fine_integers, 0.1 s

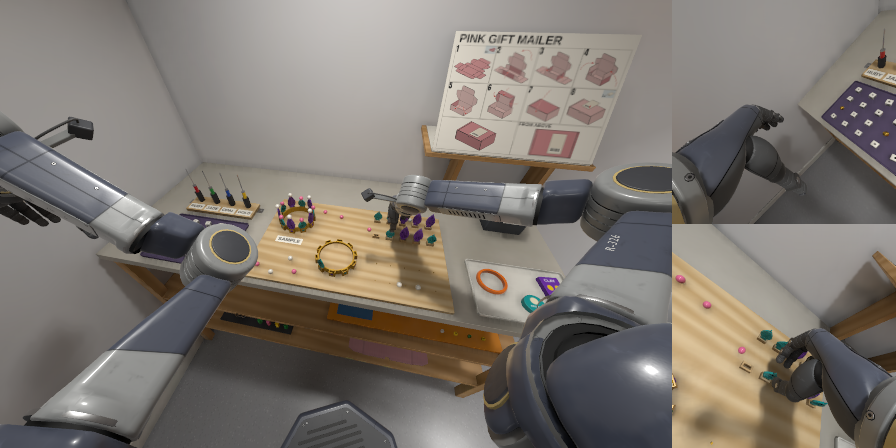R 564 -311 81, 0 0 -100, 91 -42 0, 23, tips 15 28 124, 24 66 125, 6 65 125, -10 41 66, -21 39 60. L 535 403 280, 0 0 -100, -64 -77 0, 96, tips 15 12 123, 21 -106 124, 4 -106 125, -13 -107 122, -28 -104 102. Base. Camera 113 -20 593, 68 -16 -71, -23 -97 0
56424,-31074,8113,26486,16892,-2,2265,1506,2793,12425,2385,6567,12527,608,6550,12511,-977,4059,6589,-2111,3880,5961,53504,40269,27964,-29487,10745,91,9600,1509,1201,12308,2108,-10567,12423,401,-10621,12530,-1251,-10689,12155,-2812,-10439,10221,0,0,0

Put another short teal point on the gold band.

56481,-31055,6925,26417,16937,-4,2281,1505,2802,12425,2382,6513,12524,560,6535,12504,-981,4067,6596,-2082,3872,5958,53517,40303,27962,-29491,10744,87,9600,1509,1201,12308,2108,-10567,12423,401,-10621,12530,-1251,-10689,12155,-2812,-10439,10221,0,1,-1
